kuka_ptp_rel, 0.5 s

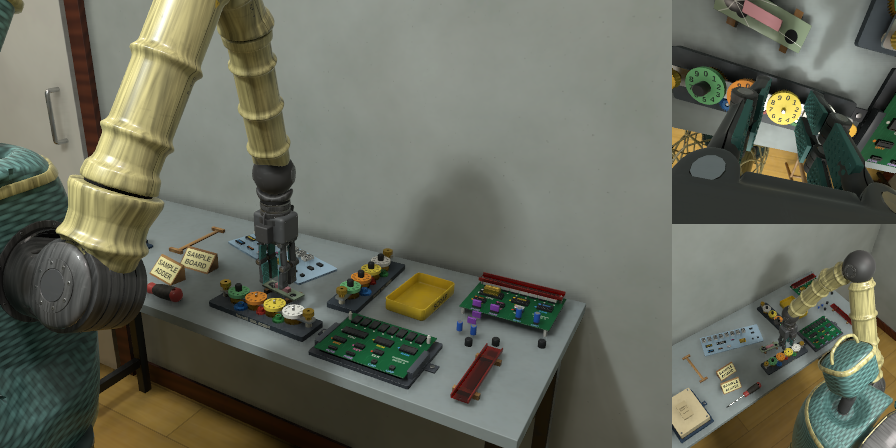R joints 156 8 3 132 -20 -25 24, 546 -233 97, 1 1 -100, -11 -99 -1, 38. Torso joints 546. Base. Camera -483 -908 715, 82 43 -38, 46 -89 0

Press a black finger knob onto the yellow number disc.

PTP_REL {A1 -0.19, A2 9.37, A3 -9.41, A4 -6.06, A5 -6.54, A6 -4.06, A7 -8.46}
